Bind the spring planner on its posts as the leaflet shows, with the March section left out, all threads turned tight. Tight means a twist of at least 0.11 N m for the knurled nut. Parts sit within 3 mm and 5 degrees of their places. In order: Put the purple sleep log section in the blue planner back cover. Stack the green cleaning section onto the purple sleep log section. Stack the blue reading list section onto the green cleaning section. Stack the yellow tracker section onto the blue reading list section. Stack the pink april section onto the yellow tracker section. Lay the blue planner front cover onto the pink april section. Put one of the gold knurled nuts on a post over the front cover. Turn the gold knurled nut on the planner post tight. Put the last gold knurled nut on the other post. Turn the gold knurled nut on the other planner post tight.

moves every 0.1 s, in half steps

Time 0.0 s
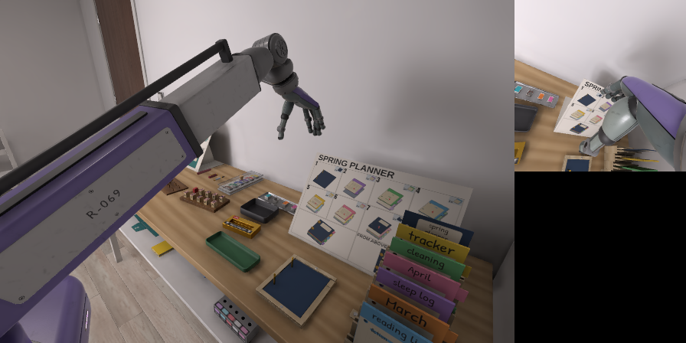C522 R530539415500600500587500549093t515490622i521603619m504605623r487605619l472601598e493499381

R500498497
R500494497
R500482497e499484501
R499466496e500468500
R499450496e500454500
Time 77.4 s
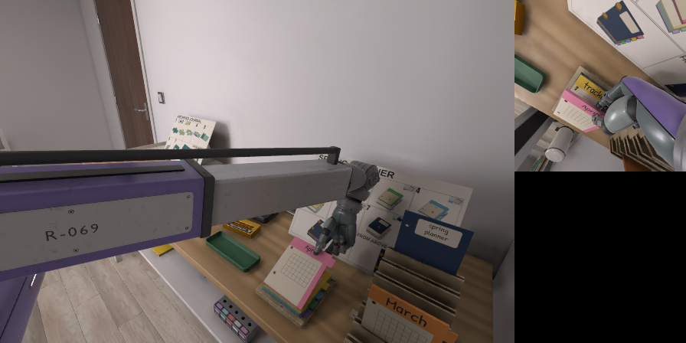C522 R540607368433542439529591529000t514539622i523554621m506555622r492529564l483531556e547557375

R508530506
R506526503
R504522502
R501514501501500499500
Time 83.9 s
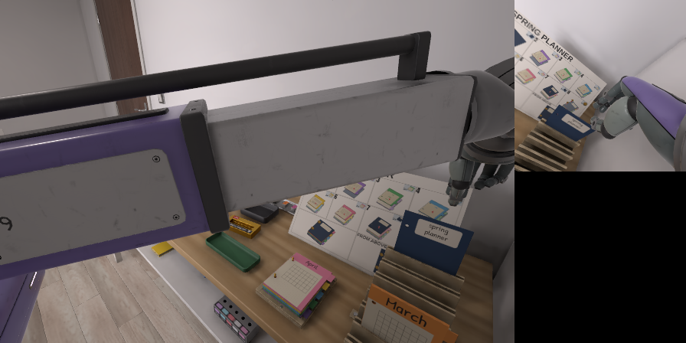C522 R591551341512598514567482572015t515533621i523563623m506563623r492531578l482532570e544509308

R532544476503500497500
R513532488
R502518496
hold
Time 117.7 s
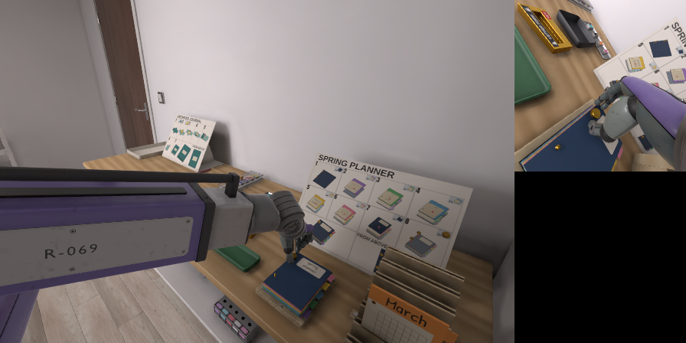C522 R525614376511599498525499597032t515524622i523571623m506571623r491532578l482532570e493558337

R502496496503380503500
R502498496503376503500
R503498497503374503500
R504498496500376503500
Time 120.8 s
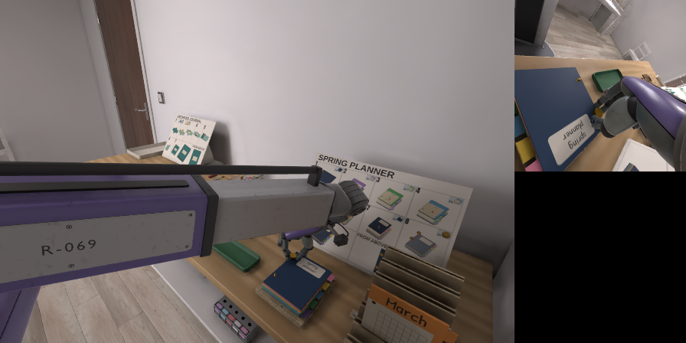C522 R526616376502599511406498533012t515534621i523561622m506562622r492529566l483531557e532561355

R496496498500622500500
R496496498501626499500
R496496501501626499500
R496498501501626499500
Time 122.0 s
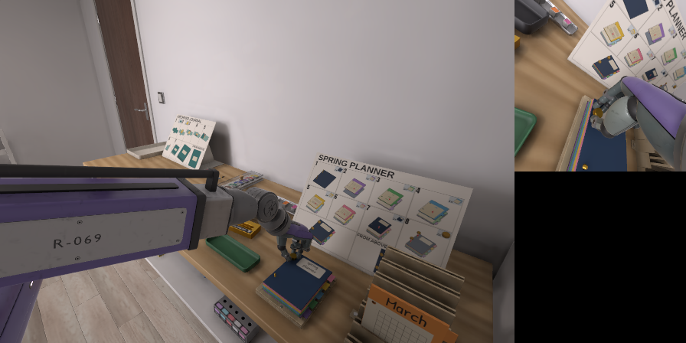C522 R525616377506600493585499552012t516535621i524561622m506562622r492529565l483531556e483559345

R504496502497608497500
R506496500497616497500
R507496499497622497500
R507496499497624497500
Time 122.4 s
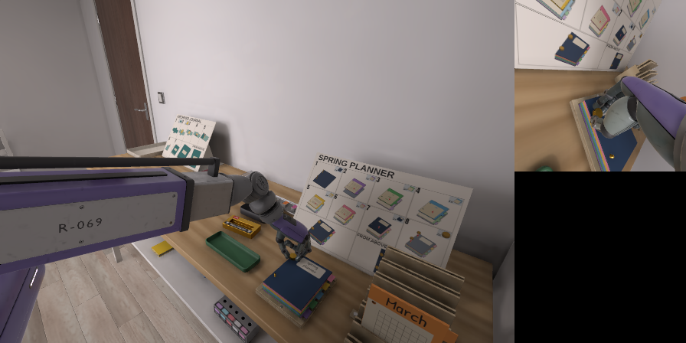C522 R525616377499600491598499480012t516534621i523560622m506561622r492529565l483531556e480559363

R506496497497626500500
R504496496497628500500
R504496496499626501500
R504496496497624503500
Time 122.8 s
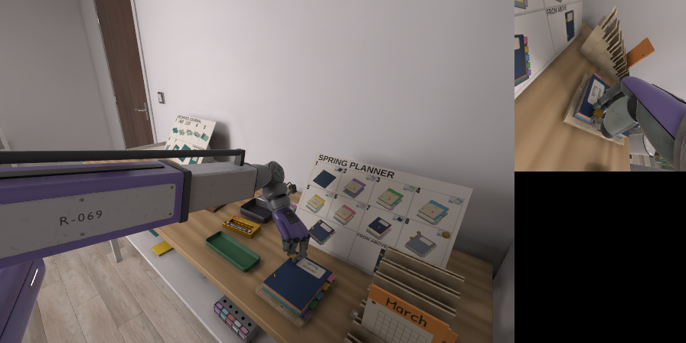C522 R526616377493600495552499414012t516534621i523560622m505561622r492529565l483531556e493560382

R503496494497620503500
R503496494497606503500
R503496494497582503500t500512496i499496499m500494498
R502496496499548501500t501503499i500499500m500498499r500500499
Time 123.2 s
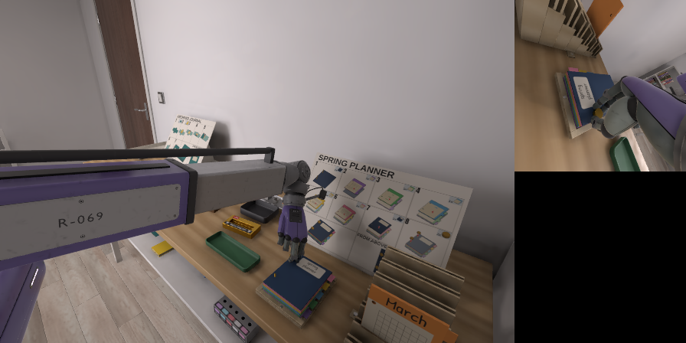C522 R526616377490600499491498400012t514534621i523560622m505562623r492529565l483531556e511561388

Rt501500500i500501500m500500499r500500499
Rt501499500m500500499r499500500
R500496497i500501500m500501500r499500500
Rt501499500i500501500r500500499
Rt501498500i500502500m500502500r500500499
hold
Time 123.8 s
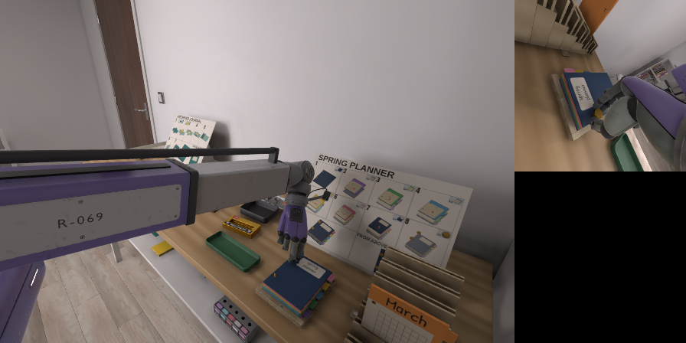C522 R526616377490599499487498401018t515531622i523563622m506565622r492529565l483531556e514561388

Ri500501500
Rt500499500i500501500r500500503l500500502
R499496499501494501500t500497500i500503501m500502501r500499506l499500508
R499492499500472500500t500494500i500507501m501506501r500502509l500499509
R499488499500442500500l499501509
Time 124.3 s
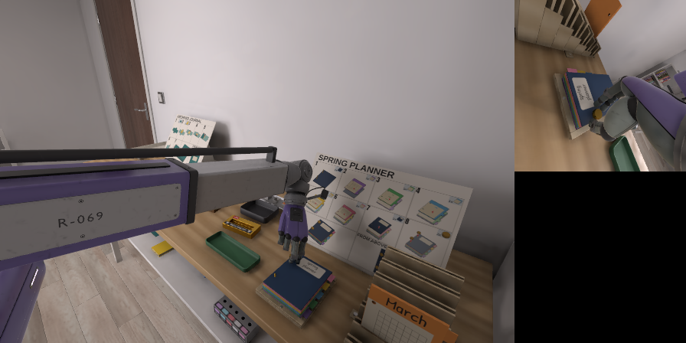C522 R526615377490599498497498400027t515526622i524568623m506569623r492529573l483531564e512560388

R497488500500410500500r500502505l500500503
R497492500500388500500i500502500l500501502
R494496500501378499500r500501503l500501502
R494498500500374497500l500501505
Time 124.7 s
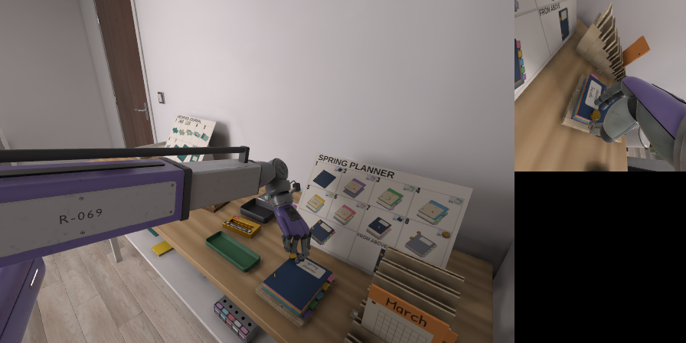C522 R526614377492599492564499423032t515524622i524571623m507571623r492531577l482532567e495559383

R496496498500374497500
R496496498500376497500
R494498497501376499500
R494498497503376500500
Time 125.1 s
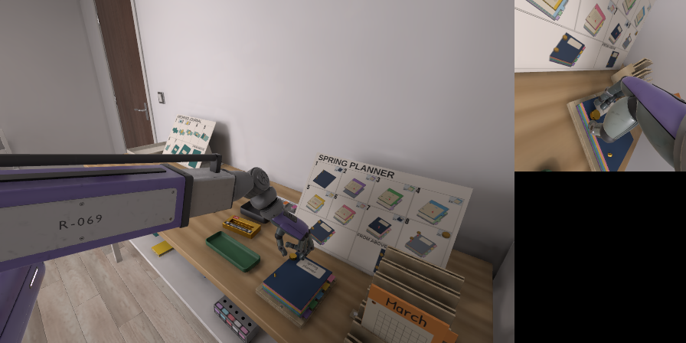C522 R526614377501599488600499493032t515524622i524571623m507571623r492531579l482532570e481558366

R496498496503380500500
R497498494504386499500
R497498494504394499500
R499496493504400499500
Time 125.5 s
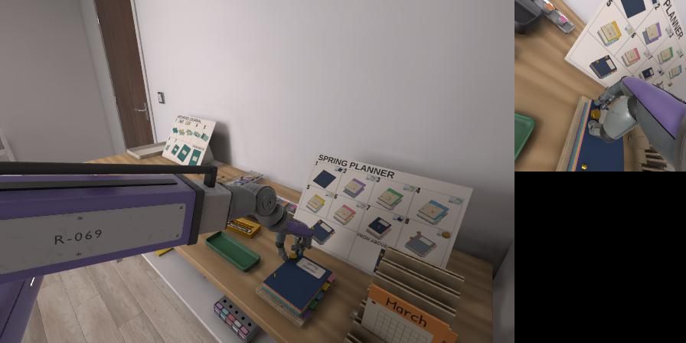C522 R525614377507599491583499555032t515524622i524571623m507571623r492531579l482532570e482558347

R500496494503402500500
R500498494503398500500
R502498496503394500500
R502496496504388502500
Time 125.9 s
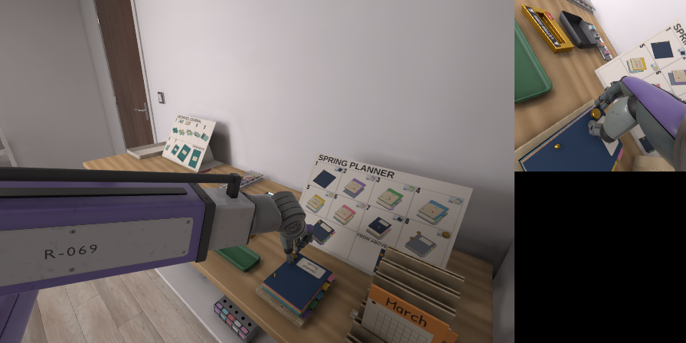C522 R525614376511599498524499597032t515524622i524571623m507571623r492531579l482532570e493558337

R502496496504380502500
R502496496503374503500
R504496496503374503500
R504498496500374503500
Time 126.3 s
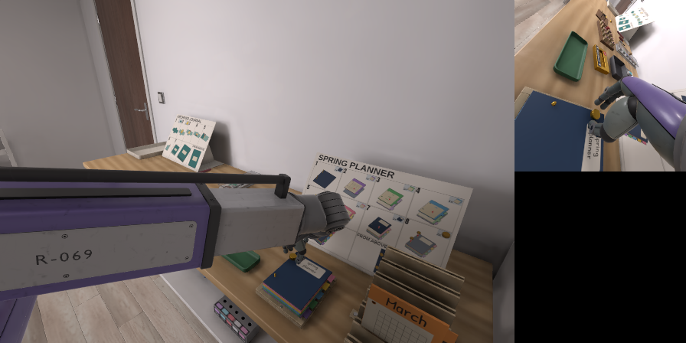C522 R525614376509599507447499585032t515524622i524571623m507571623r492531579l482532570e514558339

R504498496500374503500
R503498497500374503500
R504496499500378503500t500501500i500498500m500497500
R504502499497392503500t500502500m500498499
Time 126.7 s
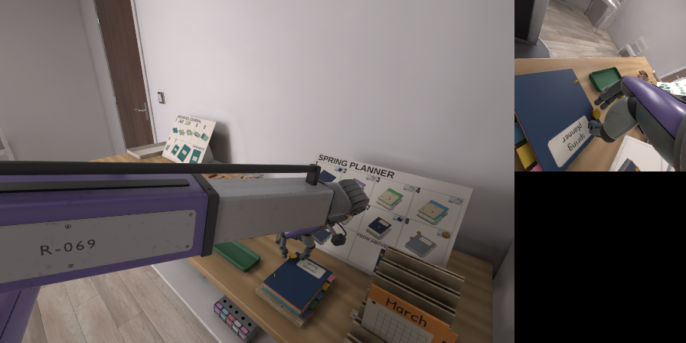C522 R526614376501599512402499520031t515524622i524570623m507570623r492531579l482532570e531559353

R503508500497410503500t500507498i500495499m500495498r500499497l500500498
R501508499497444503500t499502500i500497500m500497500r499500499l500501500
Rt499503500i500495500m500496500
Rt500502501m500497501r500500501
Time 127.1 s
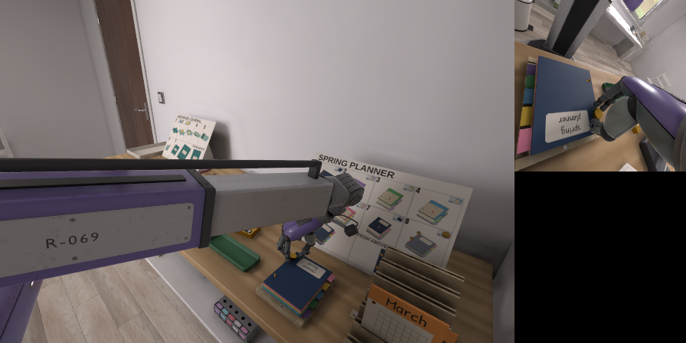C522 R526615376496599510401498488022t515528621i524565623m507566623r491531578l482532570e534561364

R499498499500500500500i500495499m500495500
Rt500504500i500495499m500495500
Rt500504500m500499500
Rt500504500i500500501
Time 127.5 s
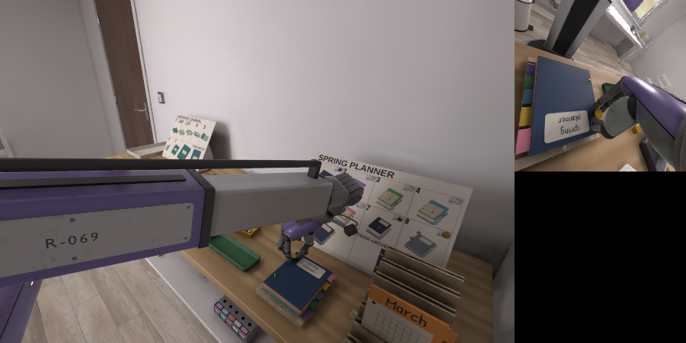C522 R526615376496599510401498488016t515531622i524561622m507564623r492531579l482533570e534561365

Rt500502499i500502500m500497499
Rt501508497i499498499m499493497r500499497l501499499
Rt501514495i499494498m499489496r500499496l501499496
Rt501511497i499495499m499491497r500499496l502499496
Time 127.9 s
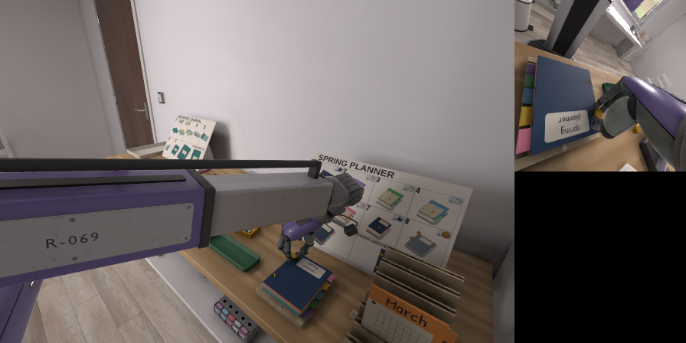C522 R526616376496599510401498488013t515533621i523561622m506562623r492530576l482532568e534561365

Rr500499496l502499496
Rt501510496r500499496l501499496
Rr500499496l501499496
Rt500511496r500499496l501499496
Rr500499496l501500496
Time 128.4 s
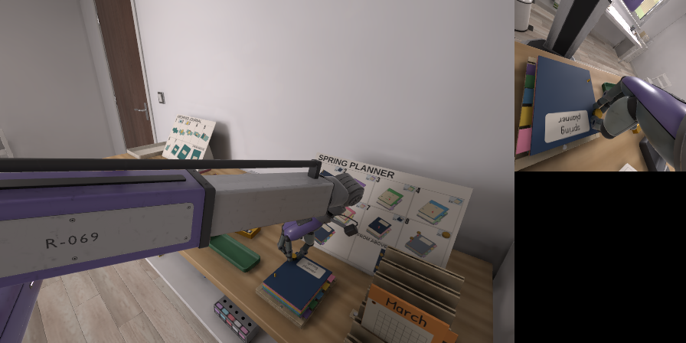C522 R526615376496599510401498488013t515533621i523561623m506562623r492529570l484530561e534561365

Rr500499496
R499500499500512500500t500512496i499495499m500491497r500499496l500500498
R499500499500538500500r500499496l500500498
R497498497500568500500t501513495m500491496r500500496
R497498497501596499500l500501499
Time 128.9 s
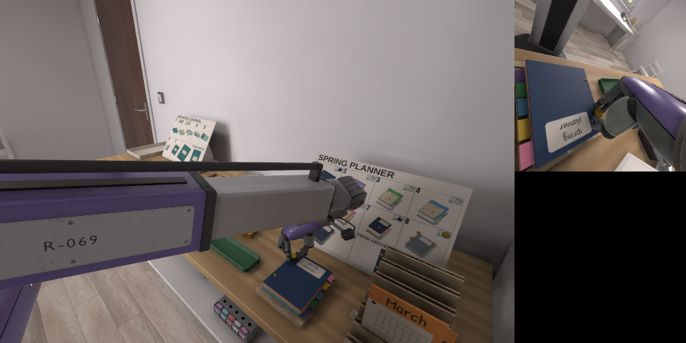C522 R526616376499599510400498509012t515534621i523561622m506562623r492528566l484530557e533561359

R496498498501614499500t501514495m500490496
R496498498501626499500t501515494i499494498r500501498
R496498501503626500500r500501498
R496498501503626500500m499490495r500501498
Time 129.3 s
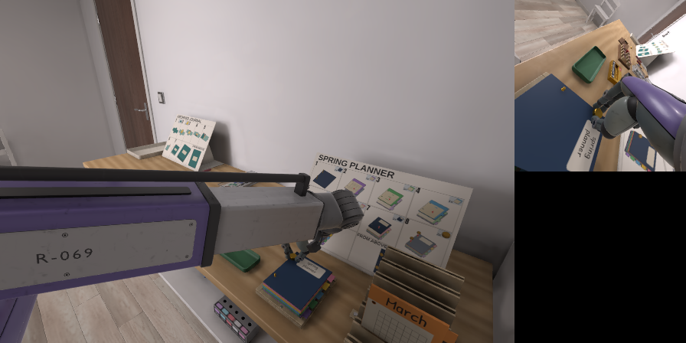C522 R526616376506599508435498576012t514534621i523561622m506562623r492529565l483531557e521560342

R496498501501626499500
R499498501501626499500
R499498501500622497500
R501498501500616497500
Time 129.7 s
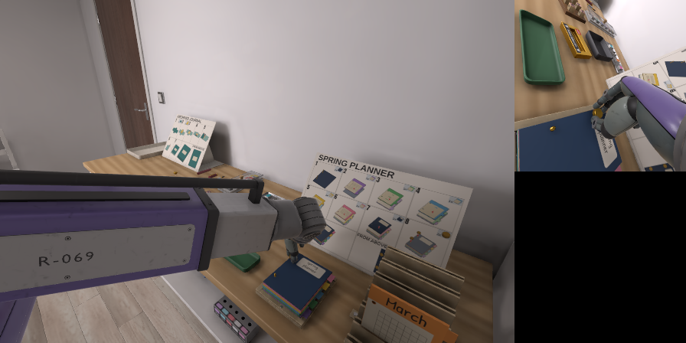C522 R525616376509600501511498599012t514534621i523561622m506562623r492529564l483531556e500560336

R501498501500612497500
R501498501500604497500
R501498501500598497500
R501498501500600497500
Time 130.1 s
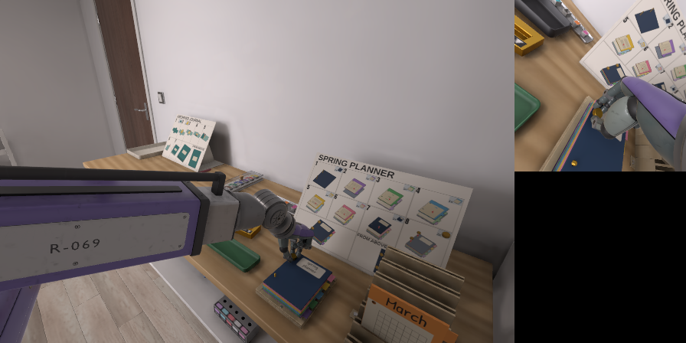C522 R525616377507600494572499570012t515534621i523561622m506562623r492529564l483531556e485559343

R503498500500604497500
R504498502500610497500
R506498500499616499500
R507496499499622499500
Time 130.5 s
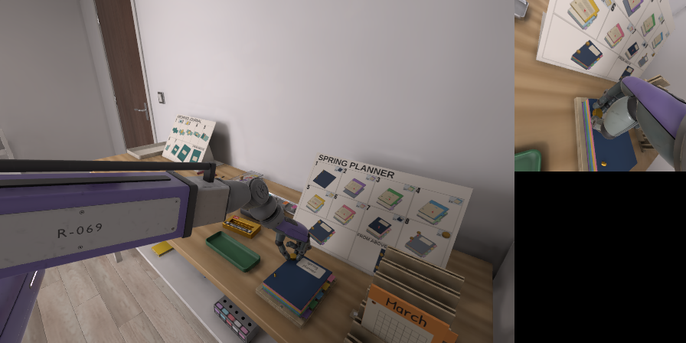C522 R525616377502600491600498507012t515534621i523560622m505561622r492529564l483531556e480560358

R506496497497626500500
R504498496497626500500
R504498496497624503500
R503498494497626503500
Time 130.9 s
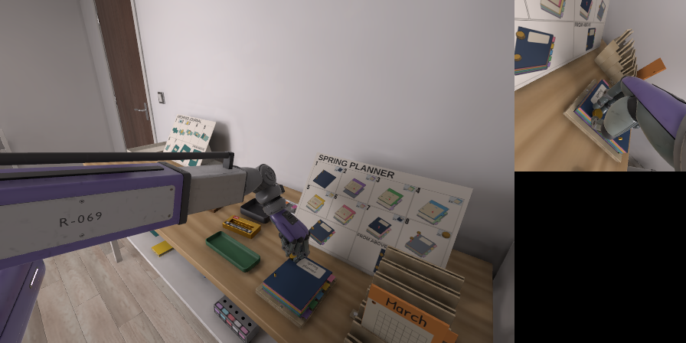C522 R526616377496600492574498433012t514533621i523560622m505561622r492529564l483531556e489560378

R503498494497626503500
R503498494497622503500
R503496494498606504500
R500496494500580503500t502510497i500497499m500494498
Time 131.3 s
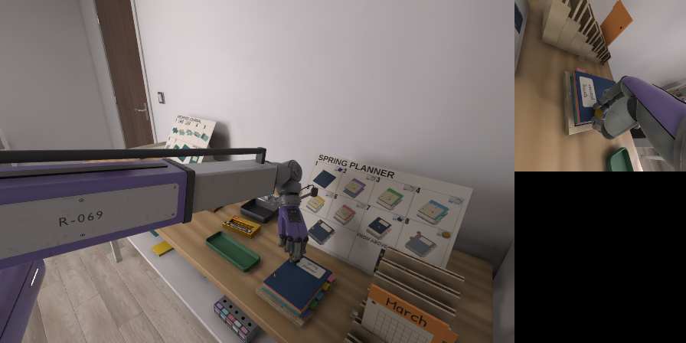C522 R526616377491600497507498400012t513533621i523560622m505561622r492529564l483531556e508561388

R499496496500546503500t501502500i500499500m500498500r500500499
Rt501499500i500501500m500500499r500500501
R500498497501504504500m500500499r499500500
R500498497t501500499i500501500m500501499r500500499
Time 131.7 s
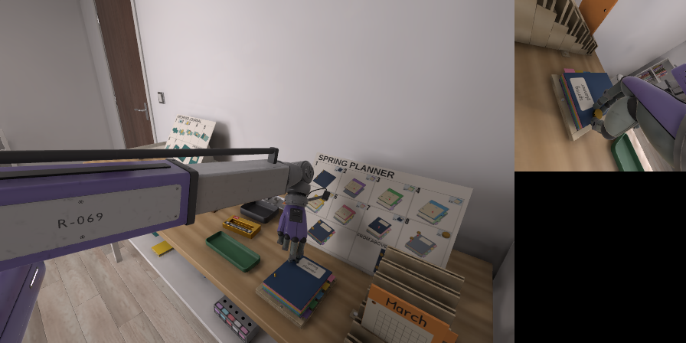C522 R526616377490600499487498401015t514531621i523561622m505563622r492529565l483531557e513561388

Rt501499500i500502500m500501500r500500499
R499496499500492500500m500502500
R499490499500468500500t500494500i500507500m500506500r500500502l500500502
R497488500500438500500t500494500i500507500m500507500r499501507l500499505
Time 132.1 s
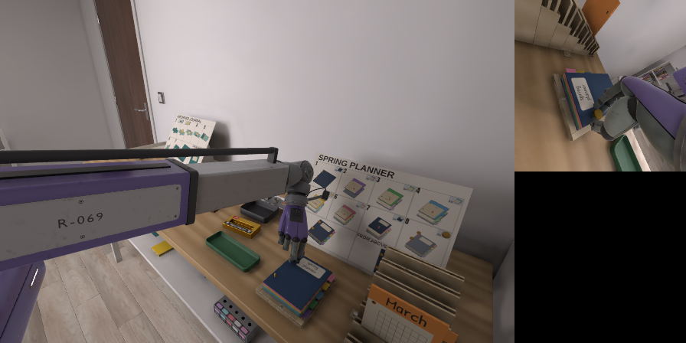C522 R527615377490599498494498400020t514529621i523563622m505565622r492529565l483531557e512561388

R497488500500408500500i500506501r499501506l499500509
R496494501500388500500t501498501i500504501m501503501l500500505
R494496500500378500500r500501503l500500505
R494498500501374499500r500501503l500500505
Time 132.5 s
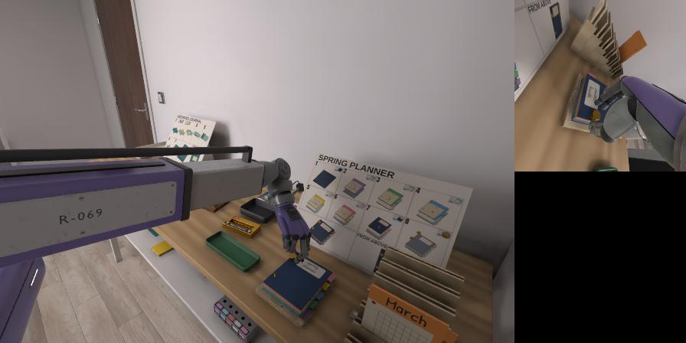C522 R526614377492599492557498418031t515524622i523570623m506571623r492530572l482531564e495559383

R496496498501374499500r500501503
R496496498501374499500r500501503
R494498497501374499500r500501503l500501502
R493500495503376497500
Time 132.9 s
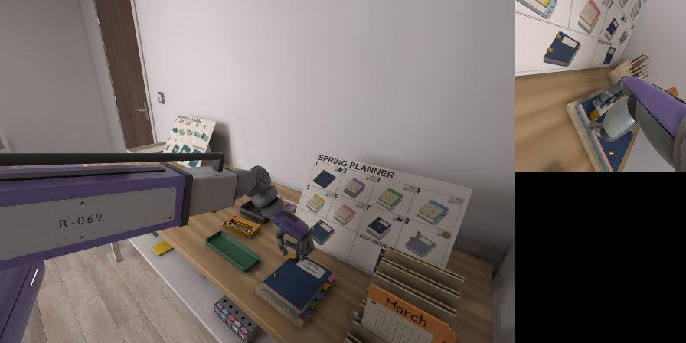C522 R526614377499599489599499485031t515524622i523570623m506571623r492531577l482531568e481558365

R493498495503380497500l500501502
R496498496504388499500l500501502
R497498494503394500500
R500498494503400500500
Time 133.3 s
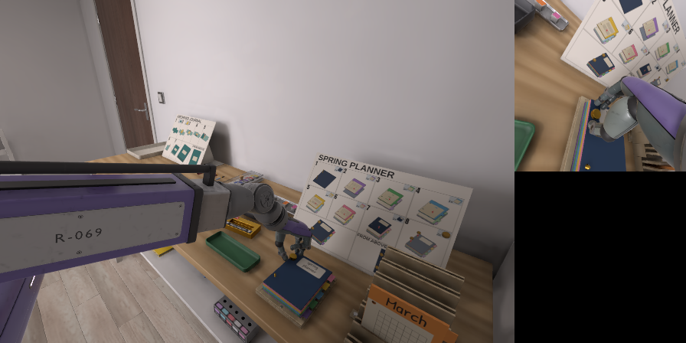C522 R525614377507599491583499556031t515524622i523570623m506571623r492532578l482532570e482558347

R500496494503402500500
R500496494503398500500
R502496496504394502500
R502498496504386502500
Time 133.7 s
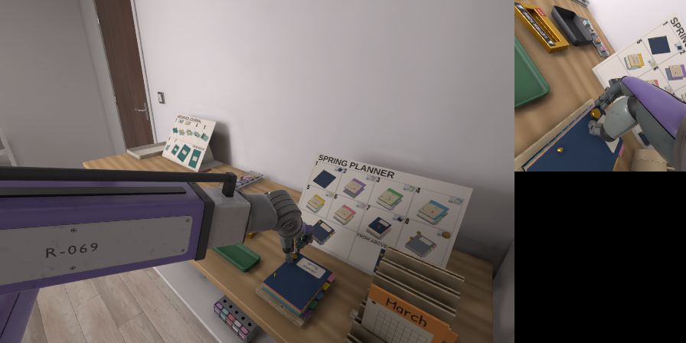C522 R525614376511599497531499595031t515524622i523570623m506571623r492532578l482532570e494558337

R503498494504380502500
R503496494503376503500
R504496496503374503500
R504496496500374503500
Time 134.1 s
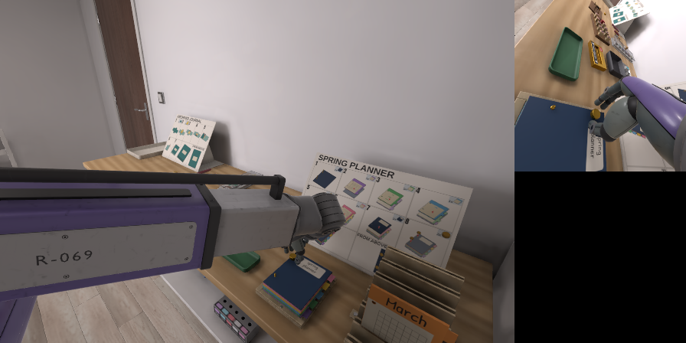C522 R525614376510599505463499593031t515524622i523570623m506571623r492532578l482532570e515559339

R503498497500372503500
R504498499500374503500
R504498499498378504500t500502500i500498500m500497500
R504504499497392503500t500506499i500497500m500497499r500499499l501500500
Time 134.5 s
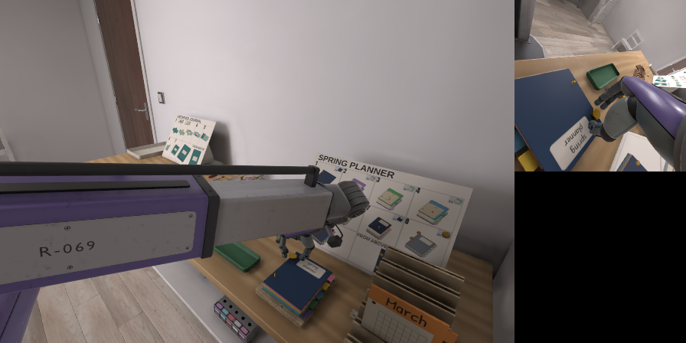C522 R526614376502599512404499528031t515525622i523570623m506571623r492532578l482532570e531559354

R503508500497414503500t500502500i500498500m500498500r500499500
R500508500499448501500t500504500i500496500m500496500
Rt500504500i500494500m500495500l500501501
Rm500494500
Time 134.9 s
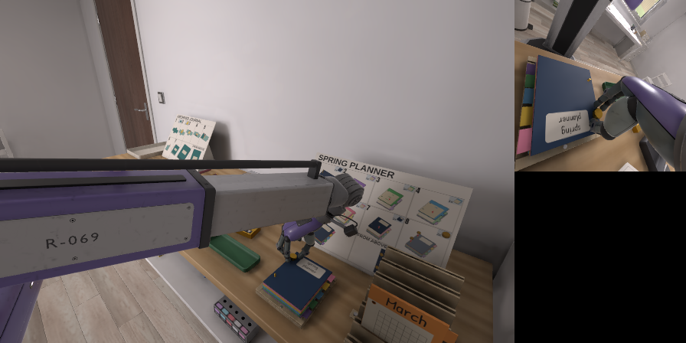C522 R526616376497599511401498488021t515529622i523566623m506566623r492531578l482532570e534561364

Rt500505500i500494499m500494500
Rt500504500i500495499m500497500
Rt500499500m500500499
Rt501506498i500499500m500496498r500500498l500500499
Rt501512495i499496499m499492497r500499496l501499496
Rt501513495l502499496
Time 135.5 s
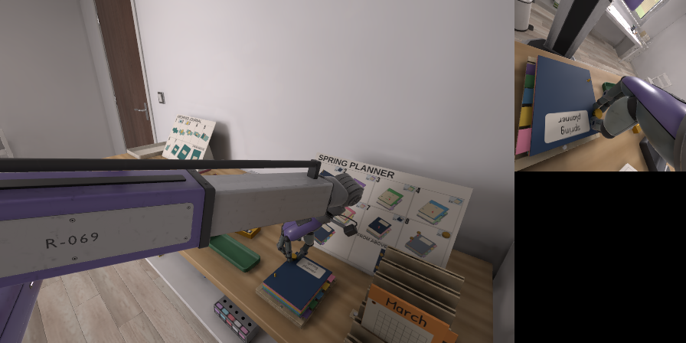C522 R526616376497599510401498488014t515533622i524561623m506563623r492531577l482532569e534561365

Rt501512496i499494499r500499496l502499496
Rm500493497r500499496l502500496
Rr500499496l501499496
Rr500499496l501499496
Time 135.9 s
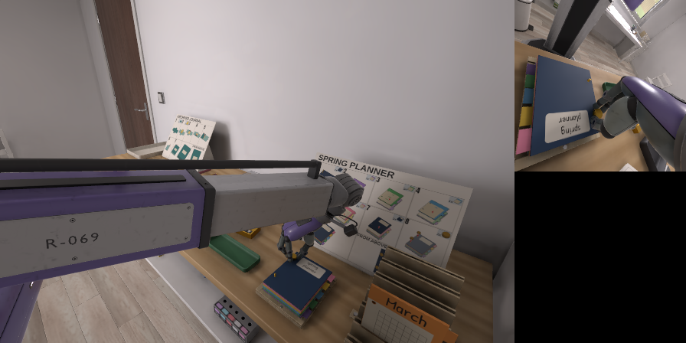C522 R526616376497599510401498488013t516533621i524560622m506562623r492530573l484531564e534561365

Ri499496499r500499496l501499496
Rr500499496l501500496
R500498497500514500500t500512496r500499496
R499498499500540500500r500499496l500500498
R497498497500572500500
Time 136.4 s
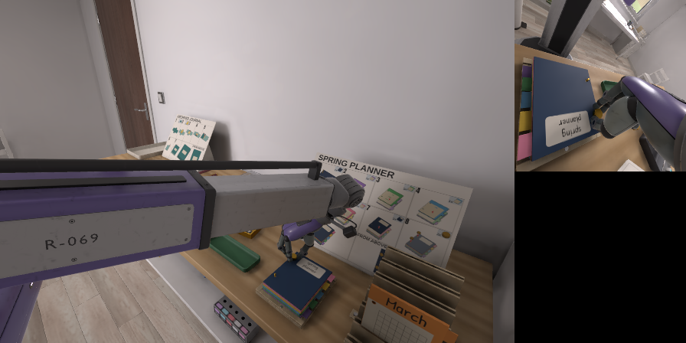C522 R526616376498599510400498498012t515533621i523560622m506562623r492528568l484530558e534561362

R496498498501598499500t501511496r500500497l500501499
R496498498503616500500
R496498498503624500500t502513495i499495498m500492497r500500497
R497498500503626500500t502515495i499494499m500491497r500501498
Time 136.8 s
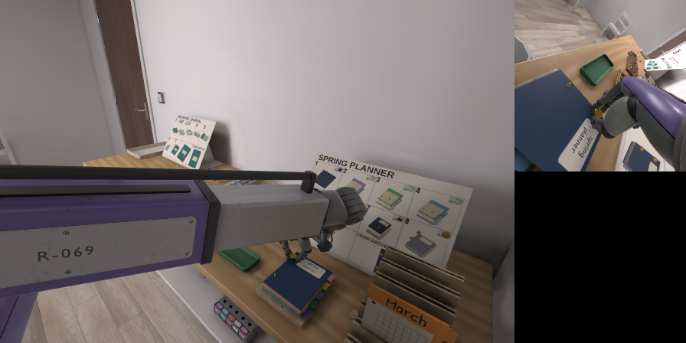C522 R526616376505599509422498563012t515534621i524560622m506562623r492528565l484531557e525561346

R496498501501626499500t502516494i499492498m500490496r499501498
R496498501501624499500
R497498503501626499500m499490496r499500498
R499498501501622499500t503516494r500500498
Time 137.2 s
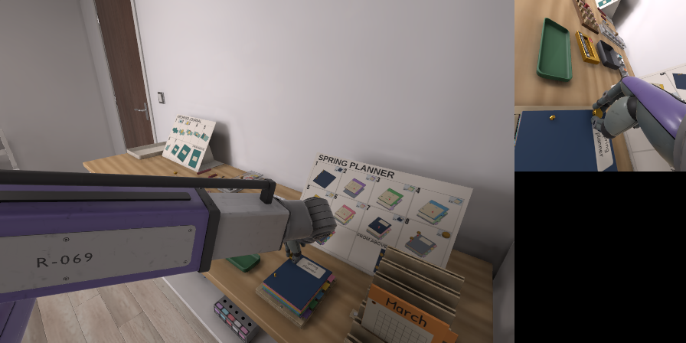C522 R525616376509600503493498600012t514534621i524559622m507562623r492529565l483531557e505560336

R500498500500616497500
R500500500499610496500
R501500501499602496500
R501498501500598497500
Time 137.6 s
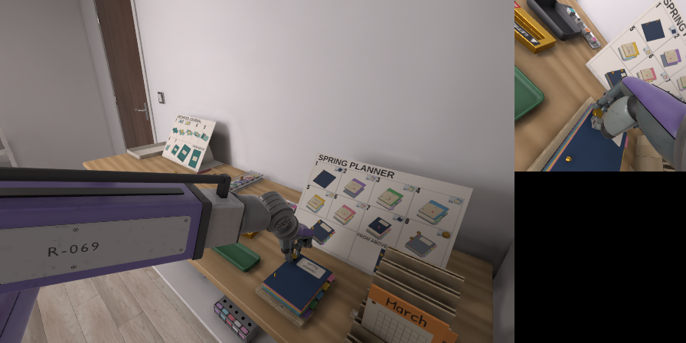C522 R525616377508600495562499579012t514534621i524560622m506562623r492529564l483531556e487559341

R501498501500598497500
R503498500499604499500
R506498500497610497500
R507498499497616497500
